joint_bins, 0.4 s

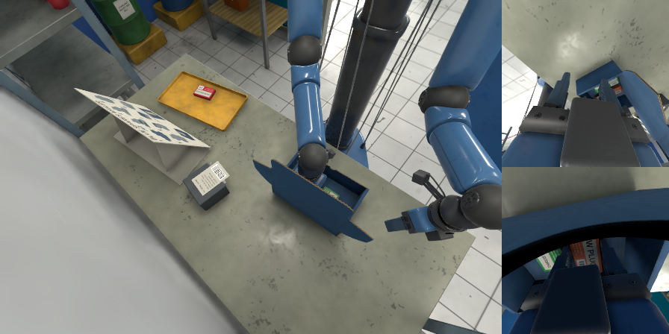R joints -34 24 62 0 -85 38, 491 60 28, 0 1 -100, -8 -100 -1, 56. L joints 21 16 98 13 -115 29, 501 326 165, 4 -21 -98, 69 -70 17, 56. Torso joints 816. Base. Camera 779 145 820, -29 -33 -90, -56 82 -13

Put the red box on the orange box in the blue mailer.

129 123 180 128 81 129 152 128 128 128 128 128 128 153 128 128 128 128
